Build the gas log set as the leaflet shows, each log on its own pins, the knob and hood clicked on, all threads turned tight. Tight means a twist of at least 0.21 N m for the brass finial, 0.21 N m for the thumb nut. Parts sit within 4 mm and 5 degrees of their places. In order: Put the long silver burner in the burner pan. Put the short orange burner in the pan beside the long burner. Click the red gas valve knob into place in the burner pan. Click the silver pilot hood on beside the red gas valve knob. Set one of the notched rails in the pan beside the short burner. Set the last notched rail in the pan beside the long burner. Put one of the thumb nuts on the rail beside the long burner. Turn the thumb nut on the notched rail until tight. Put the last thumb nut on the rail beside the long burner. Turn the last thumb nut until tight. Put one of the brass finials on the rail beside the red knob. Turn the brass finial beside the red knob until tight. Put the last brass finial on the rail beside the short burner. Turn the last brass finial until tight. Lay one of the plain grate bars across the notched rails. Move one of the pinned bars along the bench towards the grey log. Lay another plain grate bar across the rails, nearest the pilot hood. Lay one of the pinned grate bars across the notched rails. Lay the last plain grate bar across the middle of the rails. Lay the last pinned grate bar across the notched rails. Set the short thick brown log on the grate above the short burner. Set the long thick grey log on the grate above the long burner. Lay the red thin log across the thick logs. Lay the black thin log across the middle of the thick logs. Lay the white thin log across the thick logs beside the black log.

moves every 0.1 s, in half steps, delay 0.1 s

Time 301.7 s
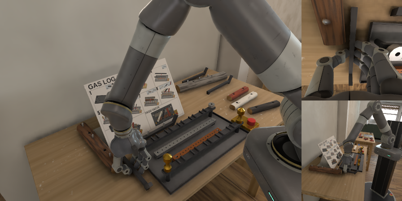C532 R472659380505600504581494558010t500482676i530515678m500516678r470516678e522509362

R500500500t500538476i500479490m500480491r500479490
R500494500i500479490m500479491
R500476500t500537477r500479490
R500452500
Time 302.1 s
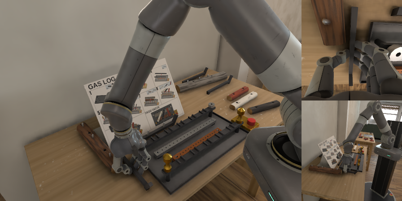C532 R472659380505600503581494558007t500484675i530514678m500515677r470515678e522509362

R500416500500500500500i500478490
R505392502
R518380506e580448484
R532382509e587450486
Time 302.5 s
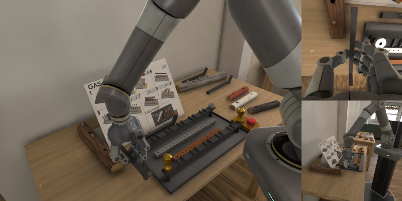C532 R473640381505600504581494558007t500484675i530514678m500515677r470515678e537497358

R547400515
R565426521
R589460528
R603492533
